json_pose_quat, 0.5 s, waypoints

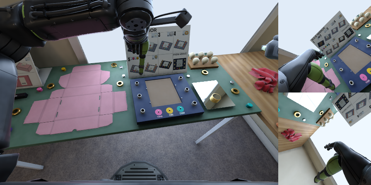R 481 -551 349, 39 -92 -2, 80 35 -50, 96, tips 15 -12 123, 24 105 124, 6 106 125, -10 40 66, -21 39 60. L 457 -9 313, 0 0 -100, -100 0 0, 96, tips 15 12 123, 21 -106 124, 4 -106 125, -13 -107 122, -28 -104 102. Base. Head 0 52. Camera 97 -3 579, 62 0 -79, 0 -100 0
{"right": {"position": [0.481, -0.551, 0.349], "rotation": [0.466, 0.227, 0.676, -0.524], "gripper": 0.096, "thumb": [0.015, -0.012, 0.123], "index": [0.024, 0.105, 0.124], "middle": [0.006, 0.106, 0.125], "ring": [-0.010, 0.040, 0.066], "little": [-0.021, 0.039, 0.060]}, "left": {"position": [0.457, -0.009, 0.313], "rotation": [0.000, 0.707, -0.707, -0.001], "gripper": 0.096, "thumb": [0.015, 0.012, 0.123], "index": [0.021, -0.106, 0.124], "middle": [0.004, -0.106, 0.125], "ring": [-0.013, -0.107, 0.122], "little": [-0.028, -0.104, 0.102]}, "base": [0.000, 0.000, 0.000], "head": [0.000, 0.902]}

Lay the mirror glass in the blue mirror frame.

{"right": {"position": [0.454, -0.531, 0.267], "rotation": [0.219, 0.543, 0.748, -0.312], "index": [0.024, 0.106, 0.124]}}
